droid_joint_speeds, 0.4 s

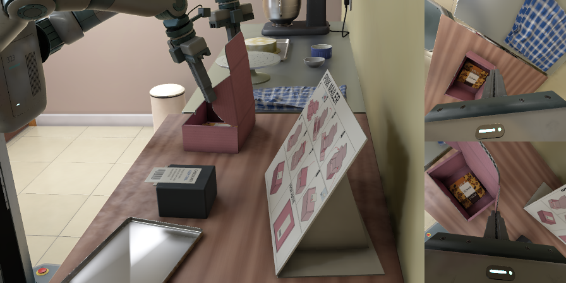R joints 127 23 -124 92 -66 57 17, 700 -85 175, 29 17 -94, 65 -76 7, 2. L joints 116 32 -108 78 -71 84 -6, 724 220 185, 13 -4 -99, 76 65 7, 2. Torso joints 651. Base. Camera 1027 -1434 619, -22 90 -38, 98 21 -6

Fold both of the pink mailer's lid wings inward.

[0.06, -0.32, -0.12, -0.10, -0.09, 0.00, 1.23, 1.00, 0.10, -0.14, -0.16, 0.07, 0.04, -0.12, 1.42, 1.00, -0.001, 0.000, 0.000, 0.000]
